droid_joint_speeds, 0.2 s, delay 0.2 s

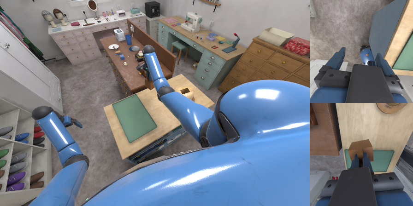R joints 7 53 60 0 -112 66, 695 -290 293, 0 0 -100, -96 -29 0, 13. L joints 16 29 84 0 -113 -16, 576 354 191, 0 0 -100, 0 -100 0, 94. Torso joints 817. Base. Camera 95 -33 872, 51 -26 -82, -45 -89 0

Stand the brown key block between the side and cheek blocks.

[0.38, -0.11, 0.15, 0.00, -0.04, 1.12, 1.00, 0.01, 0.00, 0.00, 0.00, 0.00, -0.01, 0.00, 0.000, 0.000, 0.000, 0.00]
